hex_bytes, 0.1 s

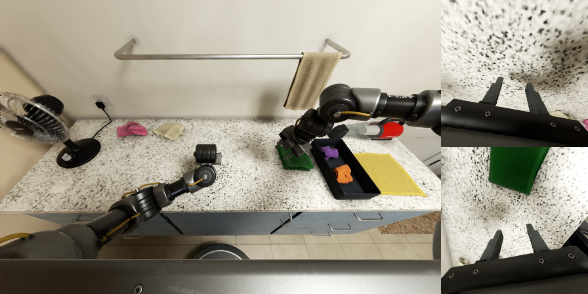R 269 505 398, -13 97 22, 49 26 -83, 50. L -52 617 417, 0 90 43, -100 -1 2, 48. Base. Head 0 50. Camera 920, 0 77 64, 100 0 0

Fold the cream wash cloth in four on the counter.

8008008008008008008BB79F8927EC8077F083190F800800800800800
